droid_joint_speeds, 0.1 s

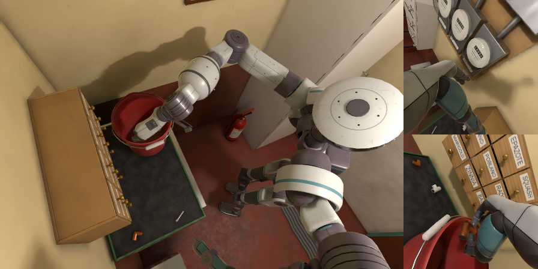R joints 107 18 -85 99 -120 69 -163, 711 164 307, 41 -23 -88, 49 87 0, 8, tips 24 37 133, 27 75 136, 9 56 79. L joints 56 126 3 113 98 -93 144, 365 575 738, 87 -5 -49, 20 -88 44, 119, tips 21 14 152, 30 -130 154, 6 -130 154. Torso joints 553. Camera 437 516 1202, 3 -44 -90, -93 -33 13

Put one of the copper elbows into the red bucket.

[0.02, 0.22, 0.03, -0.13, 0.13, -0.07, -0.23, 1.00, 0.000, 0.000, 0.000, -0.005, -0.012, -0.007, 0.000, 0.000, 0.000, -0.01, 0.00, 0.01, 0.00, 0.00, 0.00, 0.00, 0.00, 0.000, 0.000, 0.000, 0.000, 0.000, 0.000, 0.000, 0.000, 0.000, 0.000]
